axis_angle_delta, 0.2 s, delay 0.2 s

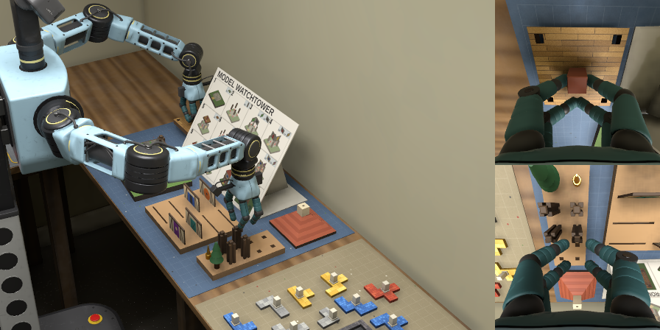R 467 -371 106, 0 0 -100, -12 99 0, 22, tips 19 -19 131, 19 19 131, -19 19 131, -19 -19 131. L 565 252 56, 0 0 -100, 13 -99 0, 17, tips 19 16 130, 19 -17 130, -19 -5 126, -19 4 126. Base. Camera -178 -1845 1305, 34 77 -54, 91 -41 0

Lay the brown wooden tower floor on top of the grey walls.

right position: -0.1 0.0 0.1; rotation: -0.33 -0.94 -0.03 0.1; gripper: 2.2; thumb: 0.0 0.0 0.0; index: 0.0 0.0 0.0; middle: 0.0 0.0 0.0; ring: 0.0 0.0 0.0
left position: -9.3 -0.9 5.8; rotation: 0.01 0.07 -1.00 1.5; gripper: 0.2; thumb: 0.0 -2.8 -1.6; index: 0.0 4.1 -3.0; middle: 0.0 2.8 -2.1; ring: 0.0 -2.7 -2.2
base: 0.0 0.0 0.0
